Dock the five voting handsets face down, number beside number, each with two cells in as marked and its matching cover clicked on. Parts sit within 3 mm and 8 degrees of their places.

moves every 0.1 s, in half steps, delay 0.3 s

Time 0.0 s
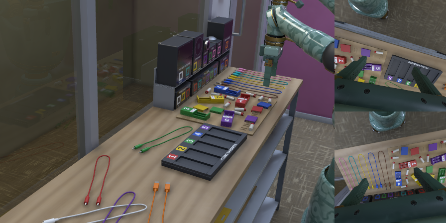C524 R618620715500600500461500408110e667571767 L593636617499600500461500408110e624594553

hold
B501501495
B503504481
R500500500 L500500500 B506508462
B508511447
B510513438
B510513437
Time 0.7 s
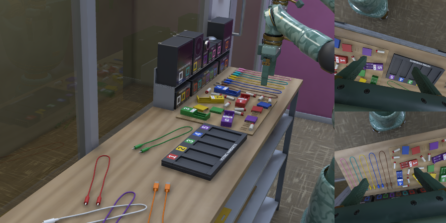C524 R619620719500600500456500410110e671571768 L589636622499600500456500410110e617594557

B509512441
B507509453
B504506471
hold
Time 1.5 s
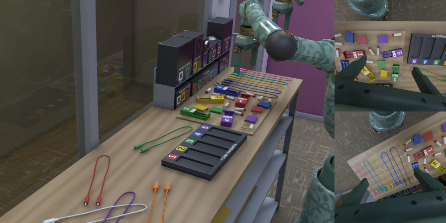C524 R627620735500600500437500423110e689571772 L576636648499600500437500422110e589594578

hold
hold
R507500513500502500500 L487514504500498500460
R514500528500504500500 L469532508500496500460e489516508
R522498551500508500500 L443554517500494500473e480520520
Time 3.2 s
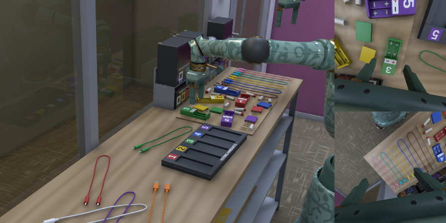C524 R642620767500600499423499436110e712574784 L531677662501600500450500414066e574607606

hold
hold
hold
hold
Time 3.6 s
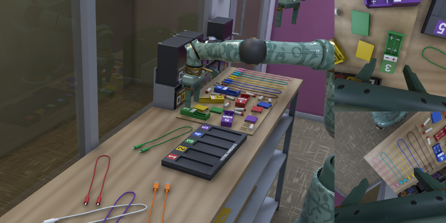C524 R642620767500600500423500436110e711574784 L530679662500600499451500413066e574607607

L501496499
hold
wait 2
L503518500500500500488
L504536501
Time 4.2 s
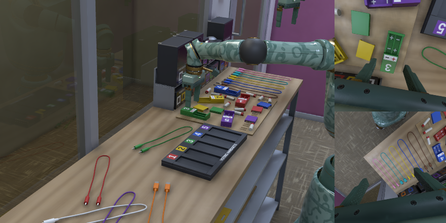C524 R642620767500600500423500436110e711574784 L530679662500600500451500413066e574607607

L504542501
L501532501
L500518500503500500500
L501508499
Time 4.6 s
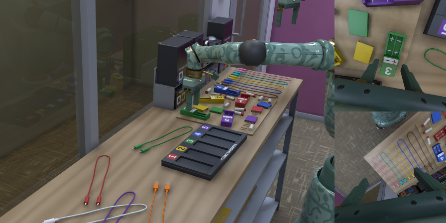C524 R642620767500600500423500436110e711574784 L530685663500600499451500413054e573610608

L501502499
hold
hold
L500498500500500500480
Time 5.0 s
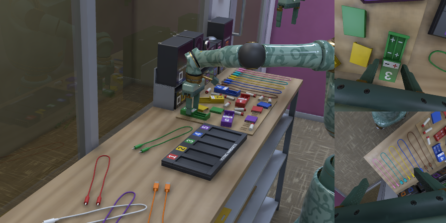C524 R642620767500600500423500436110e711574784 L530688663500600501451501413054e573611608

hold
hold
hold
hold
L501500499500500500492
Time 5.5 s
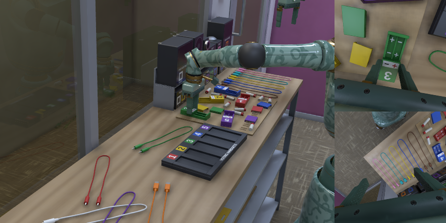C524 R642620767500600500423500436110e711574784 L530688663500600500451501413041e573611608

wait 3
L500468500e501482496
L501442499e503468492
L504444484499500501500
R503498500 L507468462
L510486428499500501500
L513492400499500504500
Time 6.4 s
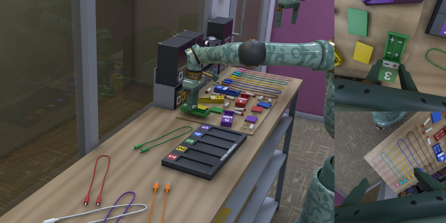C524 R642620767500600500423500436110e711574784 L530679662500600500451500413041e574607605

L517496381499500504500
L519498374499500504500
L519498371497500506500
L517500370496500504500
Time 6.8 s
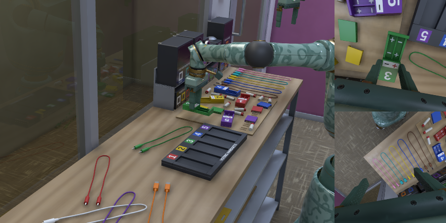C524 R642620767500600499423500436110e712574784 L532677646497600500451498413041e580608588

L517500370496500504500
L517500373496500504500
L517502378497500506500
L514504390e567530451
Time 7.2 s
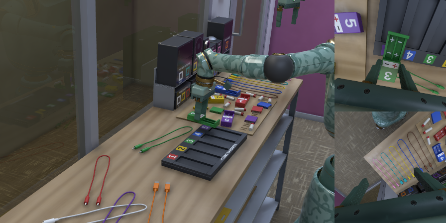C524 R642620767500600499423500436110e712574784 L535677620494600498451495413041e593613569

L512512415497500503500e545524469
L507516448e528518483
L504512476
hold
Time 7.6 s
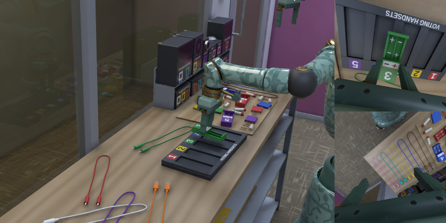C524 R642620767500600500423500436110e712574784 L538678595491600497451493413041e606619558

hold
hold
L499502499500498500500
L497508494
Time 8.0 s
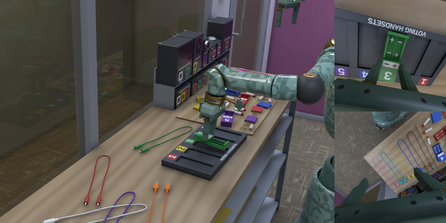C524 R642620767500600500423500436110e712574784 L539681591490599496451492413041e608620557

L499512496
L500512497
L504506501500500503500
L507502501501500501500
L506504500506498494500
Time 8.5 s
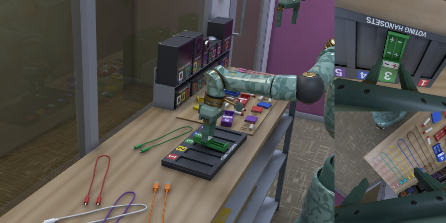C524 R642620767500600500423500436110e712574784 L539683590490599496452492413041e608620557

L500508500510498487500
L499512501507500484500
L499512501503500489500
L499510499499500493500
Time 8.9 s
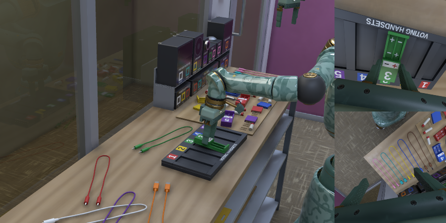C524 R642620767500600500423500436110e712574784 L539684590494600499452496412041e607620558

L499506499500500497500
L499504499
hold
hold
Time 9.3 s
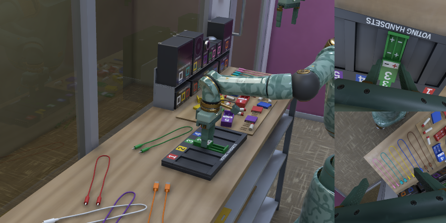C524 R642620767500600500423500436110e712574784 L539686590500600500452500412041e604618560

hold
L500500500
L500500500500500500512
hold
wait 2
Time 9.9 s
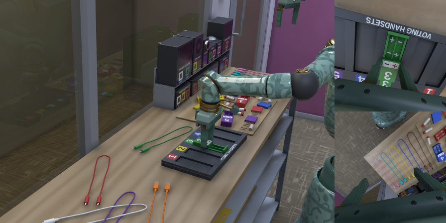C524 R642620767500600500423500436110e712574784 L539686590500600500452500412041e604618560

L501498499
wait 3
L500482500
L500466503500502500500
L504468521500514500500
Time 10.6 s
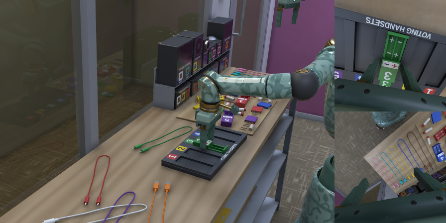C524 R642620767500600500423500436110e712574784 L539686590500600500452500412053e604618560

L508482545500530500500
L513494581500554500500
L517498613500576500500
L521498634500588500500
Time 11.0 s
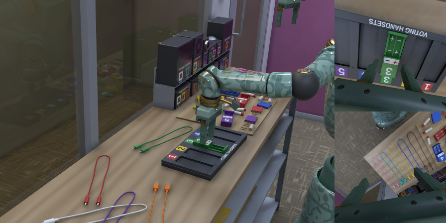C524 R642620767500600500423500436110e712574784 L539681594500600500443500418053e603618560

L522498641500592500500
L521498640501594499500
L522498641501594499500e433470580
L522498641501594499500e439468586
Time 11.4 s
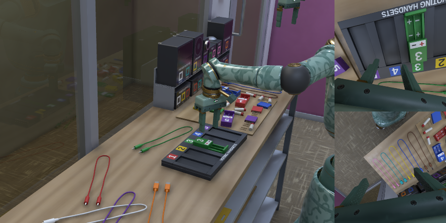C524 R642620767500600500423500436110e712574784 L543681616499600500410499456053e594614569

L521498640501594501500e443472596
L521500640501594501500
L519498641503594500500
L519498641501594499500
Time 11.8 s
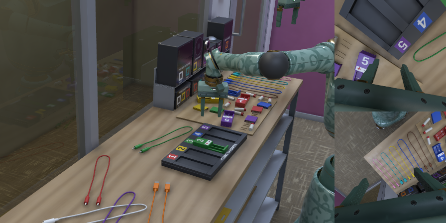C524 R642620767500600500423500436110e711574784 L547681646500600499402500522053e581608587

L519498641501592499500
L519500636501590501500
L518500629501584501500
L512506598501564501500
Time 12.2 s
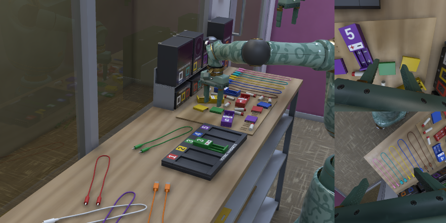C524 R642620767500600500423500436110e711574784 L552681675500600499438501578053e573607611

L508512562503540500500e501512558
L503510528503520500500
hold
L500498500
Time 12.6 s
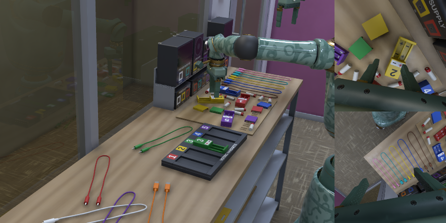C524 R642620767500600500423500436110e712574784 L556682698500600499486501599053e572611630

hold
L500500500
L500510500
L501518499
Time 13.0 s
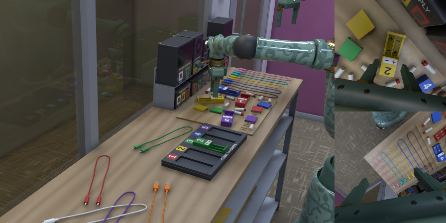C524 R642620767500600500423500436110e712574784 L556683700500600500492500600053e572611631

L500520497
L499516499
L500512500
L500506500
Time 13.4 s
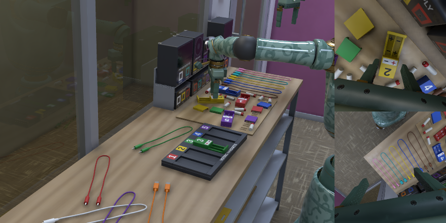C524 R642620767500600500423500436110e712575784 L556685700500600500492500600053e572612632

L501502499
hold
hold
L500498500500500500481
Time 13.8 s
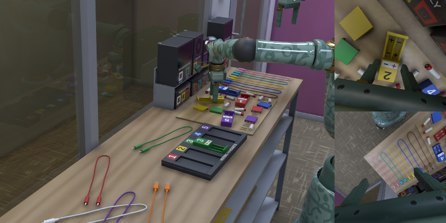C524 R642620767500600500423500436110e712575784 L556688700500600500492500600053e572614632

hold
hold
hold
hold
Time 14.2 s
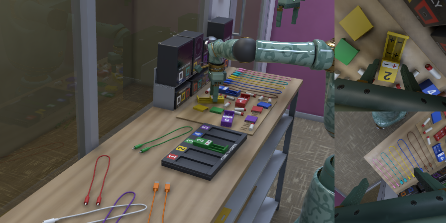C524 R642620767500600500423500436110e712575784 L556688700500600500492500600041e572614632

L501498499500500500492
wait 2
L500484500
L500468500
L500458500
L501460496
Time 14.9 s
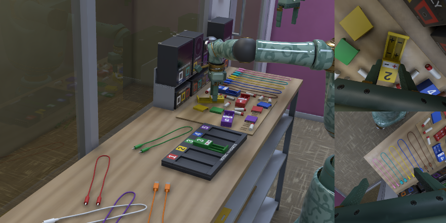C524 R642620767500600500423500436110e712575784 L556686700500600500492500600041e572613632

L499468484500492500500
L496478462500478500500
L489488429501458499500
L483494401503442500500
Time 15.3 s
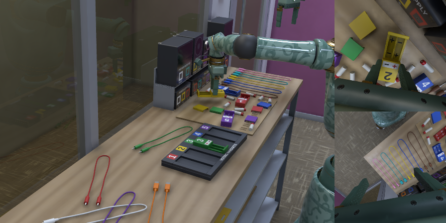C524 R642620767500600500423500436110e712574784 L556679698500600500488500599041e572609630

L479496380503432500500e512488390
L479498374503426497500e522488386
L478498373503424497500
L478500373503424500500
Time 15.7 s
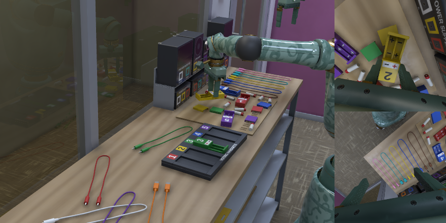C524 R642620767500600499423500436110e712575784 L551677677499600503448497585041e573607611

L478500373501426501500
L476500371501426501500
L476500371501424501500
L475500370501424501500
